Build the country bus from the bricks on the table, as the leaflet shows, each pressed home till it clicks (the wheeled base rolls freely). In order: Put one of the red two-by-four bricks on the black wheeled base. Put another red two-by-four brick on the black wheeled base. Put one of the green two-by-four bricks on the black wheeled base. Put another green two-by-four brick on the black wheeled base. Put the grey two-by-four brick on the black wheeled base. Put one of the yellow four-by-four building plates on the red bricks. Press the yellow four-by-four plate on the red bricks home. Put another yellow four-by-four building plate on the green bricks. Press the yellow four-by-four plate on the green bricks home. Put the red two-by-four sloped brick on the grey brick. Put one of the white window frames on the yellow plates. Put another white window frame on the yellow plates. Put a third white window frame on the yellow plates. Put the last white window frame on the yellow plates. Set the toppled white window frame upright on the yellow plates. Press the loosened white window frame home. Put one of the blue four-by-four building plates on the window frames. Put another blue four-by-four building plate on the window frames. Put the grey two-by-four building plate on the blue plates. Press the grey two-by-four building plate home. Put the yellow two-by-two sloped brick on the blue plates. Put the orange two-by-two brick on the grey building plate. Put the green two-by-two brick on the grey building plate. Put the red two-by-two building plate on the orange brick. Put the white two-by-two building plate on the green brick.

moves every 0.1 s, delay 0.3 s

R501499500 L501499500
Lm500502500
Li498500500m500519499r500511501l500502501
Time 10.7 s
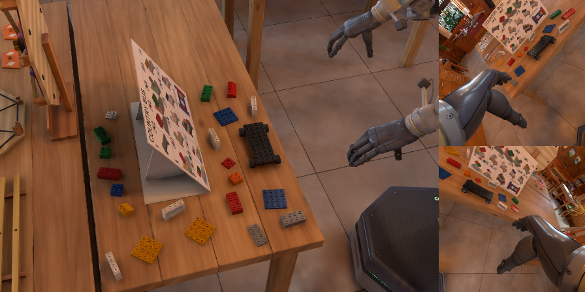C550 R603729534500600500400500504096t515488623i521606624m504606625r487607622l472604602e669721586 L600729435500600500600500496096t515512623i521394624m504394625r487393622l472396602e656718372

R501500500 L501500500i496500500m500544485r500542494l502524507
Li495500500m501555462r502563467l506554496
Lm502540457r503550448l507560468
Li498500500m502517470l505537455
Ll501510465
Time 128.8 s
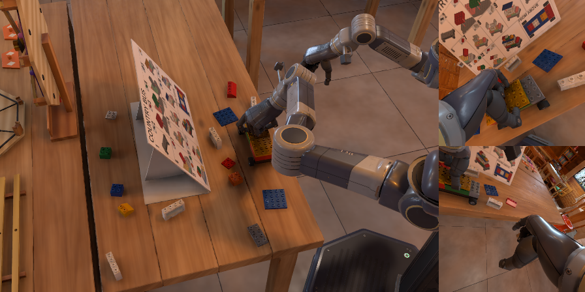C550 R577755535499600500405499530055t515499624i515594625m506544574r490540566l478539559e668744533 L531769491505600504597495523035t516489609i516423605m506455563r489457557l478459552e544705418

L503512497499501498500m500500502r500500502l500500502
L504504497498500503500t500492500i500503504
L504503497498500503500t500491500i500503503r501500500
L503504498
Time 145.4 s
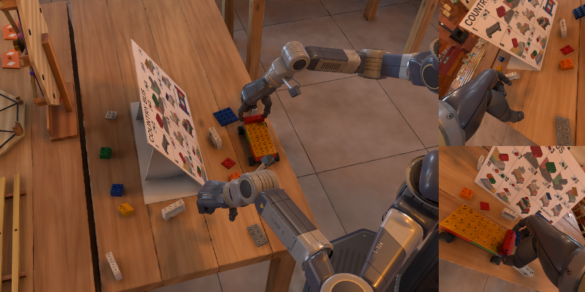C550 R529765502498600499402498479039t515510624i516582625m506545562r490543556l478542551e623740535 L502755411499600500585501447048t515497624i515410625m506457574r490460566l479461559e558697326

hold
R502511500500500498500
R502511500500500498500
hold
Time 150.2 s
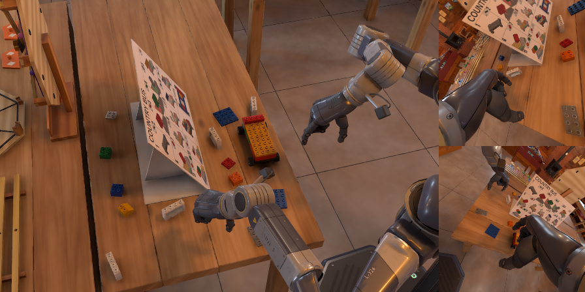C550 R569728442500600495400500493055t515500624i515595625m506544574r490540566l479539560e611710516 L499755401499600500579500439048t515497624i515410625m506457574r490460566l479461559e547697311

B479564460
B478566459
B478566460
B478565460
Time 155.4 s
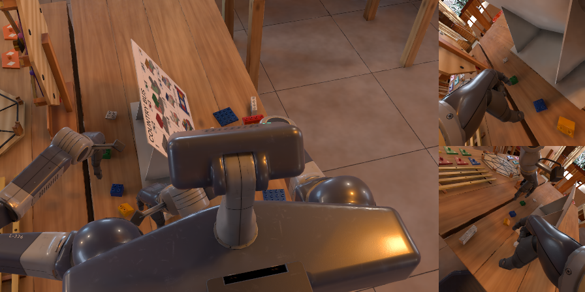C550 R457750395485598490443500582055t515500624i515595625m506544574r490540566l479539560e533716434 L421755449500600500504500400048t515497624i515410625m506457574r490460566l479461559e382697354

R469524478498504503500e474510480
R476524483499503503500e481508483
R485520489499503503500e490509488
R494515495e497508494
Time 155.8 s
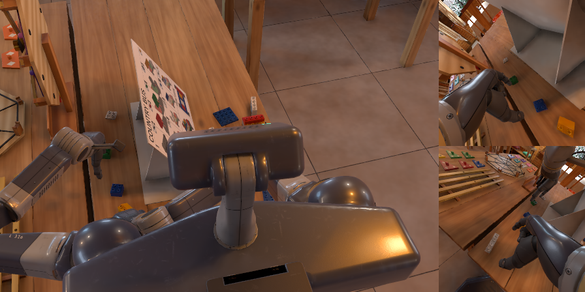C550 R443760386481597488448500585055t515500624i515595625m506544574r490540566l479539560e522721426 L421755449500600500504500400048t515497624i515410625m506457574r490460566l479461559e383697354

R499508498
hold
hold
hold
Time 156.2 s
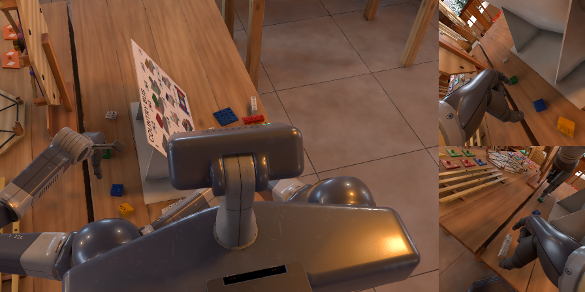C550 R437768382478597488451500587055t515500624i515595625m506544574r490540566l479539560e516725421 L421755449500600500504500400048t515497624i515410625m506457574r490460566l479461559e383697354

hold
hold
R501500501
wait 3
R500511500t500509500i500491500
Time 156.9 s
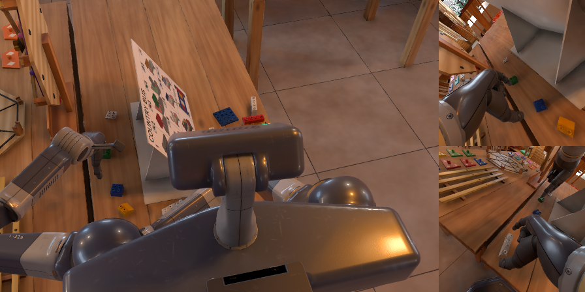C550 R437768382477597488451500587055t515500624i515595625m506544574r490540566l479539560e516725421 L421755449500600500504500400048t515497624i515410625m506457574r490460566l479461559e383697354

R500521500t500513500i500487500
R500521499t500512500i500487500
R501514499t500501500i500498500
R501508499t500509500i500491500m500500499r500500499l500500499
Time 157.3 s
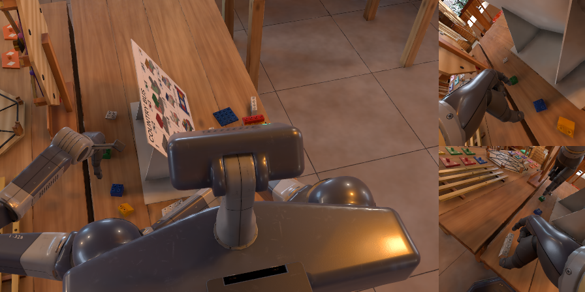C550 R436772382478597488451500587047t515504624i515589625m506544574r490540566l479539560e516726420 L421755449500600500504500400048t515497624i515410625m506457574r490460566l479461559e383697354

R501504500499501500500t500520498i501481498m500500497r500500497l500500497
Rt501526496i502474496
R501500500500500500500m500500497r500500497l501500497
Rt502528495i503473495m500500497r500500497e499496501
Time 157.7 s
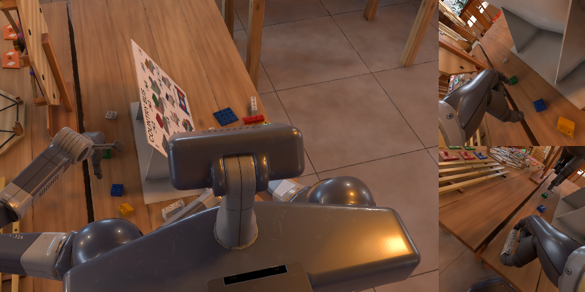C550 R436777382477597488451500587039t515509624i515584625m506544574r490540565l479539559e518730419 L421755449500600500504500400048t515497624i515410625m506457574r490460566l479461559e383697354

Rm500500497l501501498
R501497499m500500497r500500497l500500498
R501493499
R503486499m500500497r500501497l500500498
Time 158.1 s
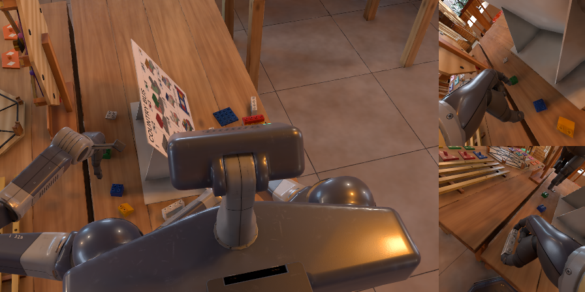C550 R436777382477597487451500587038t515511624i516583625m506544569r490540561l479540555e517729420 L421755449500600500504500400048t515497624i515410625m506457574r490460566l479461559e383697354

R507480501
R517476505500501500500m500500497l500501498
R529474508500502500500e515492515
R539476513500502500500m500501498r500501499l500501499e524493519
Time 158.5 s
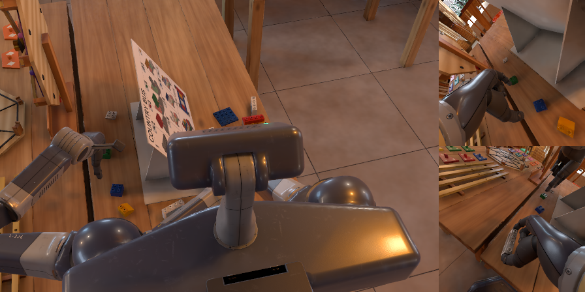C550 R437773382478597487451500587038t515511624i516583625m506544566r490540558l479540553e517728420 L421755449500600500504500400048t515497624i515410625m506457574r490460566l479461559e383697354

R544480517500502500500e532495521
R547483520500503500500e537497519
R547486522500503500500i501473495r499501499l500501499e542497518
R546488525500503499500
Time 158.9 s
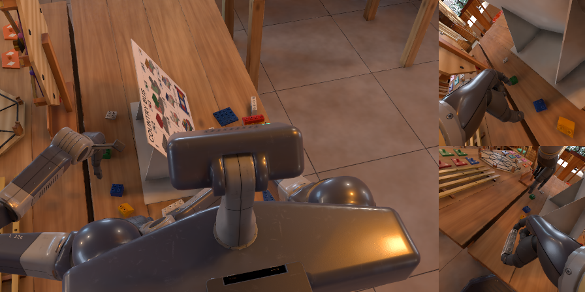C550 R450763387477596488453500588038t515511624i516583625m506544563r490541557l478541552e524725426 L421755449500600500504500400048t515497624i515410625m506457574r490460566l479461559e383697354

R545489527500503499500
R543489529500503500500e556495509
R542490530501503500500e561493506
R541491532501503499500e564494500
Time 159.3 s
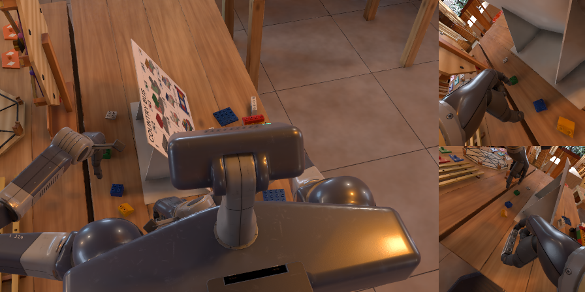C550 R472756399476596489458500591038t515511624i514583625m506545563r490542556l478542551e548724435 L421755449500600500504500400048t515497624i515410625m506457574r490460566l479461559e382697354

R540491534500503499500e568493493
R539492535500503500500
R537492537500503500500
R535493539500503500500
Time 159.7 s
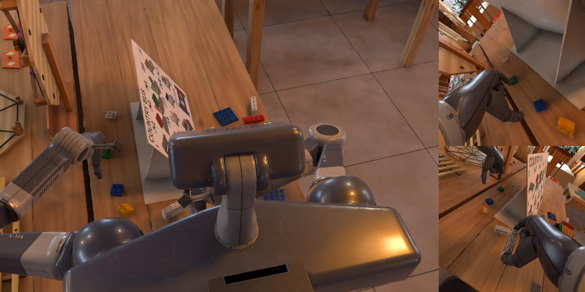C550 R488753411476597490462500592038t515511624i514583625m506545563r490542556l478542551e569722436 L421755449500600500504500400048t515497624i515410625m506457574r490460566l479461559e382697354

R533494541500503499500e551493472
R531494542500503500500e542492472
R530494543500503500500e533495474
R528495544501503500500e525497478
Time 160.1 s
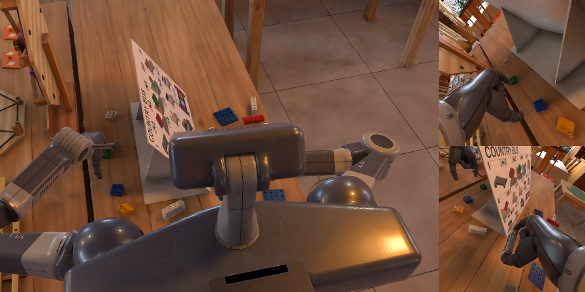C550 R503750428475597491466500594038t515511624i514583625m506545563r490542556l478542551e597720427 L421755449500600500504500400048t515497624i515410625m506457574r490460566l479461559e382697354

R526497545501503500500e516496484
R524498546501504500500e510496490
R522500547500504500500
R519502548500503500500
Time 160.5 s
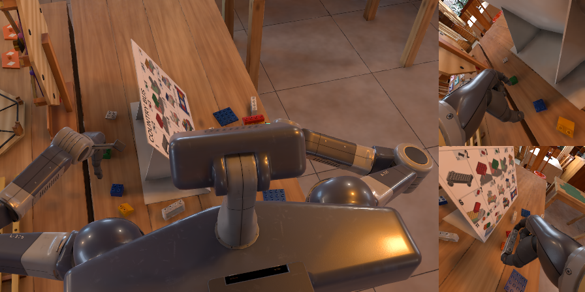C550 R516747447475597492470500595038t515511624i514583625m506545563r490542556l478542551e612718416 L421755449500600500504500400048t515497624i515410625m506457574r490460566l479461559e382697354

R517506548501503500500
R512511542501503500500e494502506
R508515533t501527496r500501500e494502506
R505516520501501500500
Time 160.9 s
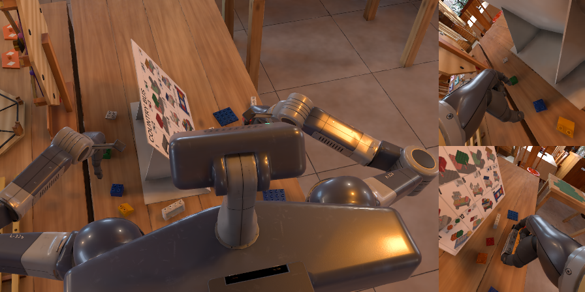C550 R525748469475597493474500597038t515511624i514583625m506545563r490542556l478542551e615717413 L421755449500600500504500400048t515497624i515410625m506457574r490460566l479461559e382697354

R502515508
R500509501
hold
R500500499500501500500
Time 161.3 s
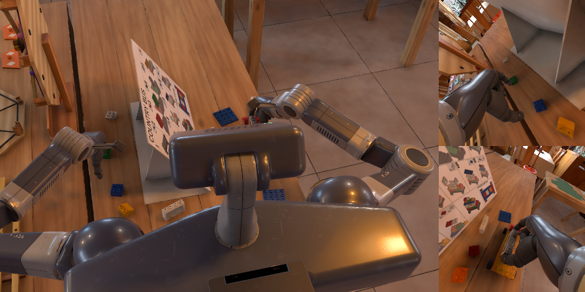C550 R528755482475597494476500597038t515510624i514583625m506545563r490543556l478542551e612718415 L421755449500600500504500400048t515497624i515410625m506457574r490460566l479461559e382697354

hold
hold
hold
hold
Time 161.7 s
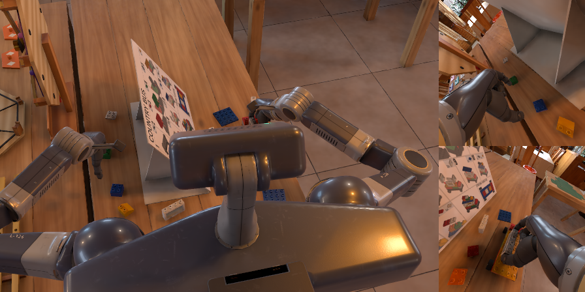C550 R528756482475597494477500597038t515510624i514583625m506545563r490543556l478542551e612720414 L421755449500600500504500400048t515497624i515410625m506457574r490460566l479461559e382697354

R500499498
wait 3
R499502499500499501500t500527495i504473495
R499505498
R500508498500500501500
R500509499500500501500
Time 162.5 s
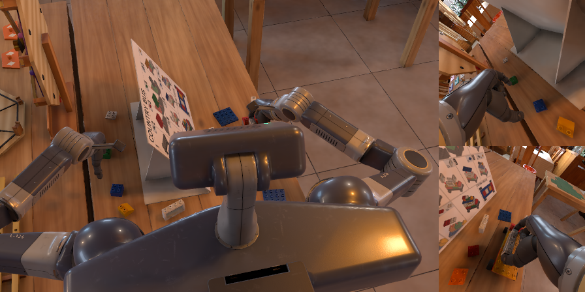C550 R528756481475597494477500597038t515510624i514583625m506545563r490543556l478542551e612720414 L421755449500600500504500400048t515497624i515410625m506457574r490460566l479461559e382697354

R500508500
R500505500t503527496i501473495
R500503499
hold
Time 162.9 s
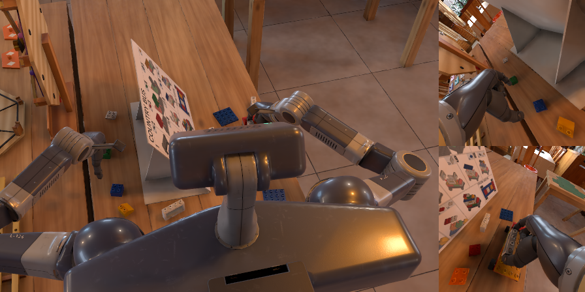C550 R528760481473596494476500597038t513511624i517583625m506545563r490543556l478542551e612722413 L421755449500600500504500400048t515497624i515410625m506457574r490460566l479461559e382697354

R501502499
R501503499t504527496
R501506499
R500509499501500500500
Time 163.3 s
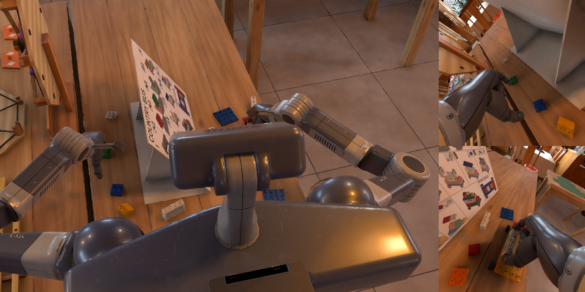C550 R527761481473596494476499597038t513510624i515583625m506545563r490543556l478542551e612724413 L421755449500600500504500400048t515497624i515410625m506457574r490460566l479461559e382697354

R500510498
R500512498
R500509499499500499500
R500508498497500499500
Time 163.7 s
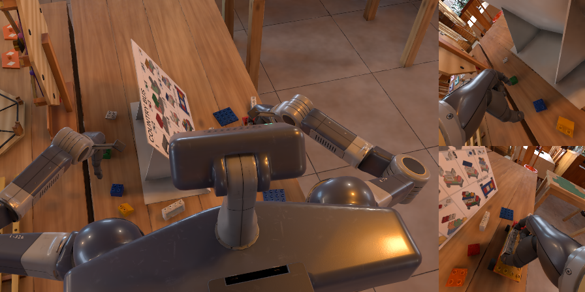C550 R528762482473596495476498597038t516511624i515583625m506545563r490543556l478542551e612724412 L421755448500600500504500400048t515497624i515410625m506457574r490460566l479461559e382697354

hold
hold
hold
hold
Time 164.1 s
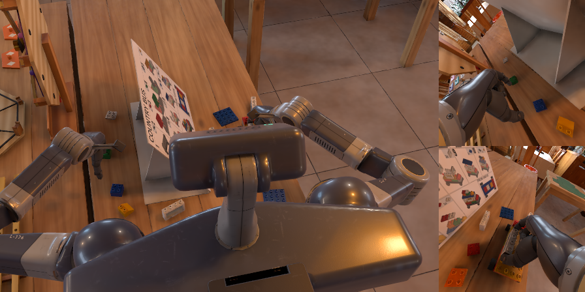C550 R528763481473596494476499597038t516510624i515583625m506545563r490543556l478542551e611725413 L421755448500600500504500400048t515497624i515410625m506457574r490460566l479461559e383697354

R500504498t500525497i502476497e500497502
R500500498t500511499i501489499
R499500498t500499500i500501500
R499500498t500499500i500502500
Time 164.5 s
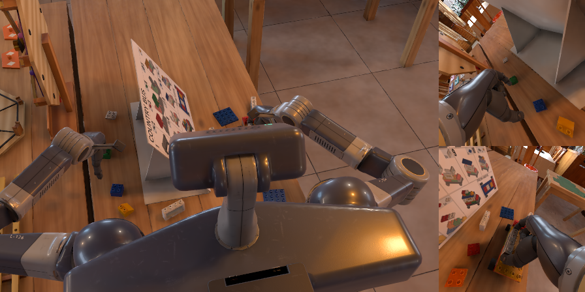C550 R528763482473596494476499597038t516510624i515582625m506545563r490543556l478542551e611725413 L421755449500600500504500400048t515497624i515410625m506457574r490460566l479461559e383697354

Rt500498500i500503500
R500498498t500497500i500503500
R500496499t500491500i500509500m500499504r500499502l500499501
R501493500m500500506r500499504l501498505
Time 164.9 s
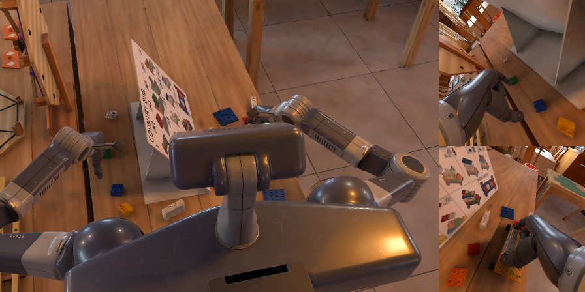C550 R528763481474596493476500597042t516508624i515585625m506545563r490543556l478542551e611724413 L421755449500600500504500400048t515497624i515410625m506457574r490460566l479461559e382697354

R500487499t499495500m500500506r500497505l501499504
R500480500m500500506r500499506l500500504
R501472506m500499505l500499504
R502468515500501498500r500501503e495477515
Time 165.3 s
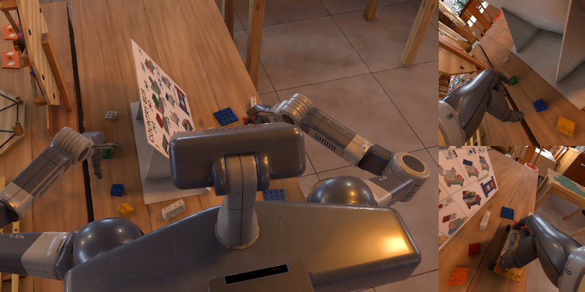C550 R528762481473596493476500597053t516501624i515593625m506544566r490542558l478541552e612723413 L421755449500600500504500400048t515497624i515410625m506457574r490460566l479461559e382697354

R502473530501503496500m500500502r500500502l501499503e487474522
R502481542502504495500e480476525
R502488548502505494500r500499501
R503493549502505493500
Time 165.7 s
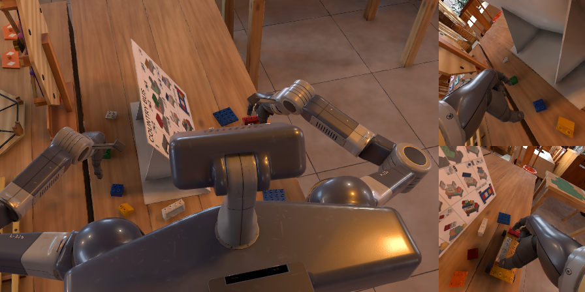C550 R528751485475596493477501597054t515499624i515594625m506543573r490541564l478539558e611717417 L421755449500600500504500400048t515497624i515410625m506457574r490460566l479461559e382697354

R503502549502505493500r500500501
R503511547502505493500
R503525539502505493500e468500516
R503536529502505493500e472506511
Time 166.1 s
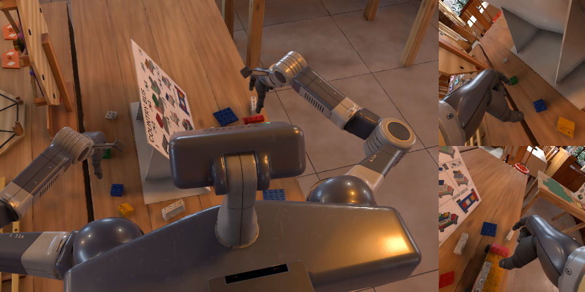C550 R529745505483598496483501599055t515499624i515594625m506544574r490540566l479539559e600708428 L421755449500600500504500400048t515497624i515410625m506457574r490460566l479461559e383697354

R502540518502505493500e477510507
R500538508502505494500
R500529502502504496500
R501520499501502497500
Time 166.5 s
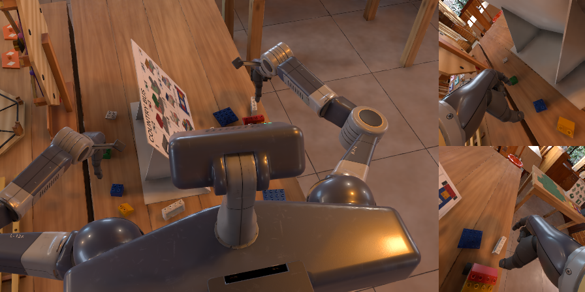C550 R530755522493600498491501600055t515499624i515594625m506544574r490540566l479539559e587707435 L421755449500600500504500400048t515497624i515410625m506457574r490460566l479461559e382697354

R501510499
hold
hold
hold
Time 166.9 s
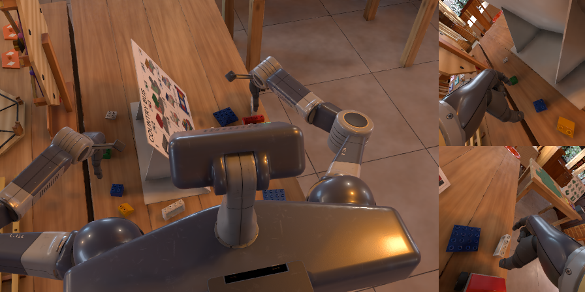C550 R531768525500600500496500600055t515499624i515594625m506544574r490540566l479539559e581712436 L421755449500600500504500400048t515497624i515410625m506457574r490460566l479461559e382697354

R500511498t500508500i500490500
R500521498500501500500t500512500i500486500
R500521499t500512500i500487500
R501514499t500510500i500494500
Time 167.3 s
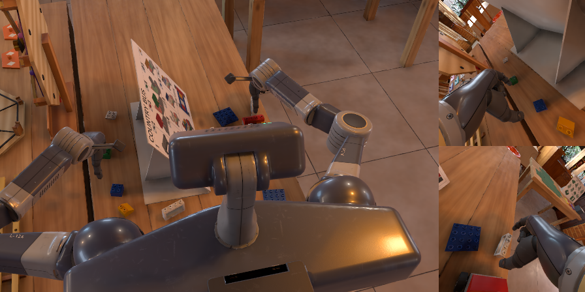C550 R531769525500600500496500600054t515500624i515594625m506544574r490540566l479539559e581712436 L421755449500600500504500400048t515497624i515410625m506457574r490460566l479461559e382697354

R501508499t500504500i500495500
R501504499t501514499i501485499m500500497r500500497l500500498
Rt501524497i502475496l501500497
Rt502526497i503474496m500500497r500500497
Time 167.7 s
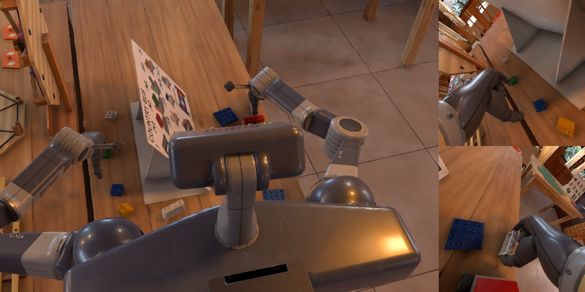C550 R530776525500600500497500600040t515508624i515583625m506544574r490540566l479539559e580716436 L421755449500600500504500400048t515497624i515410625m506457574r490460566l479461559e382697354

Rt502528496i503472495m500500497r500500497l501501497
Ri503473495m500500497r500500497
R501499499m500500497r500500497l500500498
R501495499m500500497r500500497l500500498
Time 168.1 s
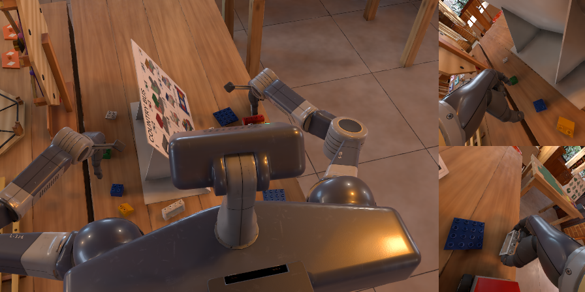C550 R530777525500600500497500600039t515509624i515581625m506544571r490540563l479539557e580717436 L421755449500600500504500400048t515497624i515410625m506457574r490460566l479461559e382697354

R501487499
R501478498m500500497r500501497l500501498e503488502
R500469497500498500500e505483502
R501461497500497500500e505481503
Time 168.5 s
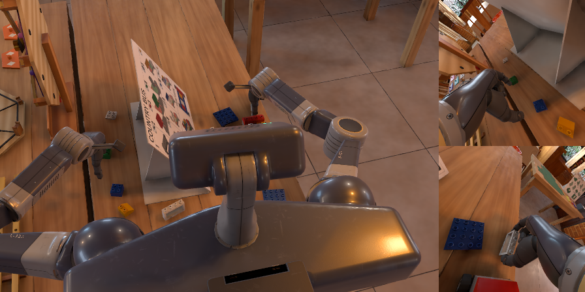C550 R530776525500600500497500600039t515509624i516581625m506544567r490540559l479540554e580716436 L421755449500600500504500400048t515497624i515410625m506457574r490460566l479461559e382697354

R501454496500497500500m500501498r500501499l500501499e506480502
R502451494500496500500e507479501
R503450489500496500500e510478499
R504452483499496500500r499501499e512480497
